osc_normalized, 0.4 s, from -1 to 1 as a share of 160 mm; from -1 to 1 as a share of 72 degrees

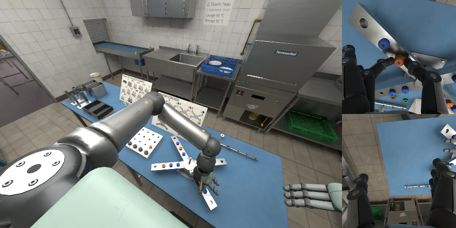R 397 -324 335, 0 0 -100, 0 100 0, 126, tips 0 -75 145, 23 74 147, 0 74 147, -23 74 147. L 380 1 89, 1 -8 -100, -10 99 -8, 16, tips 0 18 145, 23 -89 140, 0 -16 146, -23 -85 143. Base. Head 30 43. Camera 127 39 786, 63 37 -69, 50 -86 0

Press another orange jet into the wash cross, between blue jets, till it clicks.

[-0.001, 0.003, 0.001, 0.000, 0.000, 0.000, -1.00, 0.000, 0.000, 0.000, 0.000, 0.000, 0.000, 0.000, 0.000, 0.000, 0.000, 0.000, 0.000, -0.005, 0.011, -0.069, -0.017, 0.002, 0.000, 0.99, 0.000, -0.097, -0.063, 0.000, 0.007, 0.005, 0.000, 0.135, -0.111, 0.000, 0.000, 0.000, 0.000, 0.000, 0.000, 0.000, 0.000]
